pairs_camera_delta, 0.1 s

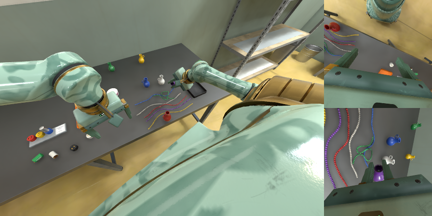R 58 -143 652, -55 8 83, -58 -75 -32, 24. L -170 59 381, 0 55 83, -78 52 -35, 110. Camera 576, 0 -55 -83

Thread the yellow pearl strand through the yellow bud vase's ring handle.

R: position x=-6 y=+4 z=-1 rotation rx=+2.3 ry=+1.5 rz=-9.2 grip=-2 | L: position x=+0 y=+0 z=+0
